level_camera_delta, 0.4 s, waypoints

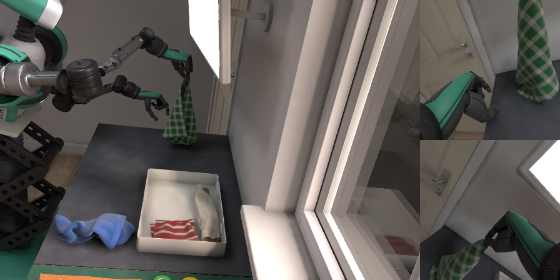R -26 491 1526, 38 92 6, 91 -39 14, 0, tips 11 43 124, 17 50 125, 7 45 63, -10 43 56, -22 42 51. L -120 719 1653, 51 84 -18, -83 42 -37, 24, tips 15 -20 124, 15 -74 126, 6 -43 74, -10 -40 66, -22 -39 60. Base. Camera 808, 6 44 90, 99 -13 0

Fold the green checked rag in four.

R498492501500501501501t506517493i503483493m500500500r500500500l501499501 L498499507501504502500t500500500i500501500m500500500r500500500l501500500 B500500500
